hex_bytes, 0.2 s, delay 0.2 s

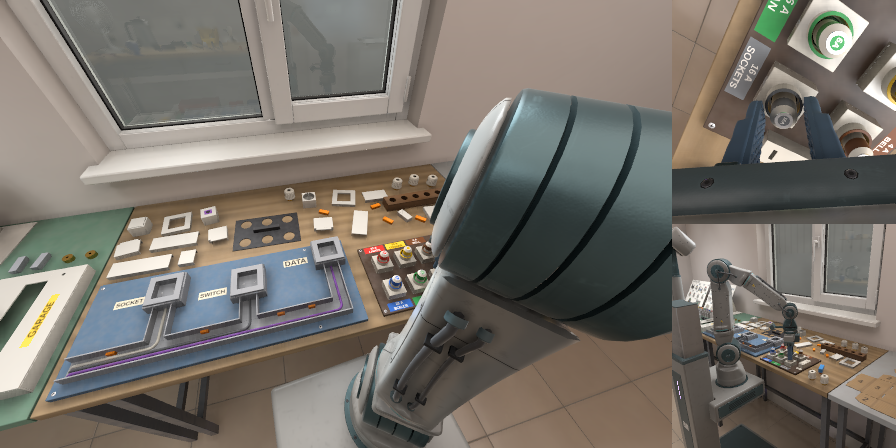R 265 492 349, 0 100 0, -77 0 64, 31. Base. Camera 550, 0 70 71, 100 0 0

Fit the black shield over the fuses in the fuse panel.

8428AF748800802844B73800800800
